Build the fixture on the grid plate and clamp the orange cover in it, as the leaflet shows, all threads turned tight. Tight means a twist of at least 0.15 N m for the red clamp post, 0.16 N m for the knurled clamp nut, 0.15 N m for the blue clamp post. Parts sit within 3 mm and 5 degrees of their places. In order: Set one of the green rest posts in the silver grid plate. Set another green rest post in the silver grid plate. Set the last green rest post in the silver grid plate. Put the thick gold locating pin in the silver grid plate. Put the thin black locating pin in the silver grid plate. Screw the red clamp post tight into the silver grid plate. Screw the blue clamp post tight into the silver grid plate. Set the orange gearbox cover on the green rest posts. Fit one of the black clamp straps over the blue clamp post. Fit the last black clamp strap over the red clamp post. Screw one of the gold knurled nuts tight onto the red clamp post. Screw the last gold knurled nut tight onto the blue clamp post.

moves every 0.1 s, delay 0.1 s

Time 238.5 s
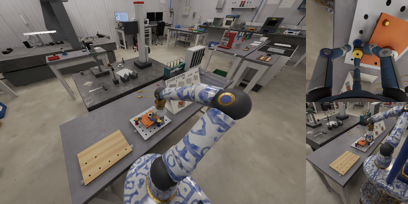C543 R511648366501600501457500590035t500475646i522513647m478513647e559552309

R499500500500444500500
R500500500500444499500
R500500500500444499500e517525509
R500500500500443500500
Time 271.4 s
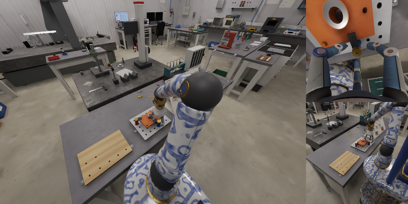C543 R510647366501600500599499488058t500463646i532518647m468519647e528535303

R500499500m499500500
R500497500
R500489500
R500480500500499500500
R500477501500496500500
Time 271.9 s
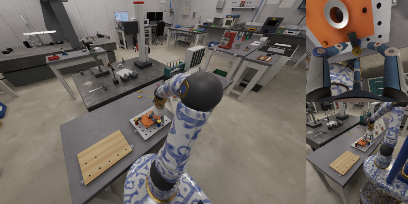C543 R510645366501600500599499488059t500462646i532519646m467519647e527535302

R500479501498490499500e497498491
R500483501496478498500e504501499
R500486501495468497500e508502504
R499487500494462496500e507502506
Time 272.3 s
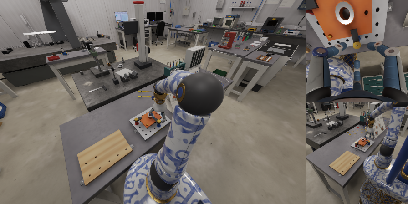C543 R510636366503600498600497504059t500462646i532519646m467519647e525533298

R499487500495461495500e505502505
R499487500496461494500e502501502
R499488500496460493500e499500499
R499487500497460493500e495498494
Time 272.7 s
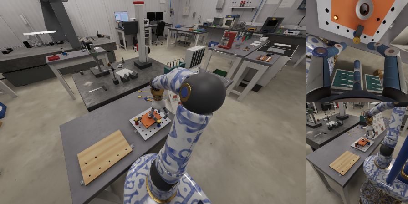C543 R510631366512599495582493557059t500462646i532519646m467519647e527534300

R499487499498461493500e492496488
R500487499500461492500e487494482
R500488499501461492500e487494477
R499489498501460493500e506497480
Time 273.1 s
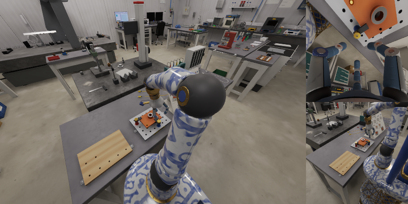C543 R510625366524597503537488592059t500462646i532519646m467519647e523532295

R500489498502460493500e533504485
R501489498503461494500e549511488
R500489498505461495500e553516489
R499490499506460495500
